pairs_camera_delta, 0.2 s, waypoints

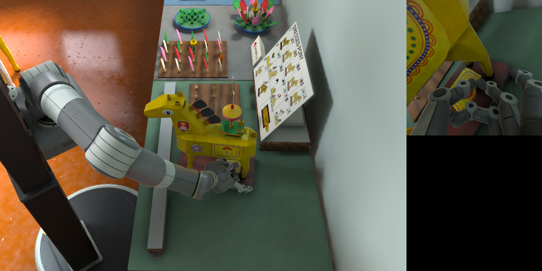R 112 137 1474, 49 -6 87, 43 88 -18, 0, tips 0 -8 174, 30 86 178, 0 14 179, -30 -25 119. Base. Camera 1266, -1 -63 -78

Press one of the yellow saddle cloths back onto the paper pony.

position x=+0 y=+11 z=-9 rotation rx=+0.0 ry=-1.0 rz=-1.2 thumb thumb_x=+0 thumb_y=+11 thumb_z=-6 index index_x=+0 index_y=-3 index_z=+0 middle middle_x=+0 middle_y=-8 middle_z=-3 ring ring_x=+0 ring_y=+0 ring_z=-1 | base forward=+0 left=+0 turn_left=+0.0
